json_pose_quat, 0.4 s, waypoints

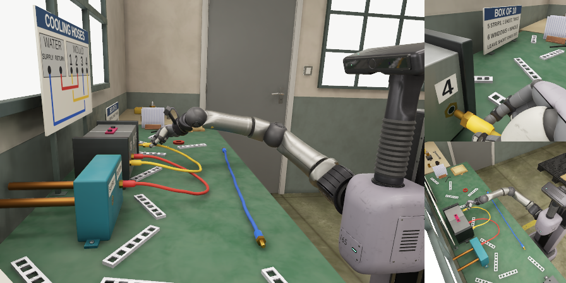R 630 -454 928, 71 13 -69, 19 -98 1, 6, tips 14 25 104, 13 49 105, 6 38 52, -9 36 46. Base. Camera 565 587 1184, -14 -96 -23, -99 14 4
{"arm": {"position": [0.630, -0.454, 0.928], "rotation": [0.032, -0.915, -0.088, -0.392], "gripper": 0.006, "thumb": [0.014, 0.025, 0.104], "index": [0.013, 0.049, 0.105], "middle": [0.006, 0.038, 0.052], "ring": [-0.009, 0.036, 0.046]}, "base": [0.000, 0.000, 0.000]}

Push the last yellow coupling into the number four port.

{"arm": {"position": [0.643, -0.454, 0.927], "rotation": [0.033, -0.918, -0.084, -0.387], "gripper": 0.000, "thumb": [0.016, 0.037, 0.101], "index": [0.015, 0.037, 0.101]}}
